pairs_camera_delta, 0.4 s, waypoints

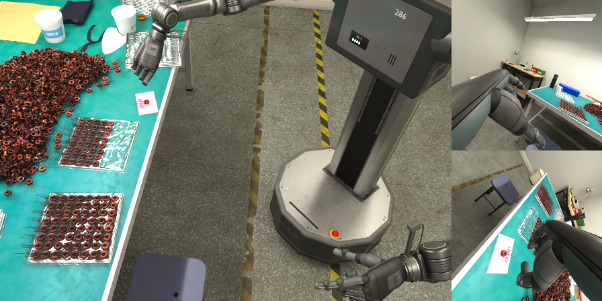R -305 -280 1513, -41 44 80, -15 83 -53, 19, tips 20 30 128, 21 81 129, 7 52 88, -12 48 79, -25 46 71. L 252 283 950, -83 1 56, 52 -37 77, 83, tips 18 13 147, 18 -124 147, 7 -52 89, -11 -48 79, -25 -47 71. Camera 1875, 2 -64 -77

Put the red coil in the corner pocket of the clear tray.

R: position x=-25 y=+46 z=+42 rotation rx=-1.9 ry=-6.0 rz=-31.1 grip=+1 thumb thumb_x=+0 thumb_y=-1 thumb_z=+0 index index_x=+0 index_y=+0 index_z=+1 middle middle_x=+0 middle_y=+0 middle_z=+1 ring ring_x=+0 ring_y=+0 ring_z=+0 little little_x=+0 little_y=+0 little_z=+0 | L: position x=+0 y=+0 z=+0 rotation rx=+0.0 ry=-0.1 rz=+0.1 grip=+1 thumb thumb_x=+0 thumb_y=+0 thumb_z=+0 index index_x=+1 index_y=+0 index_z=+0 middle middle_x=+0 middle_y=+0 middle_z=+0 ring ring_x=+0 ring_y=+0 ring_z=+0 little little_x=+0 little_y=+0 little_z=+0
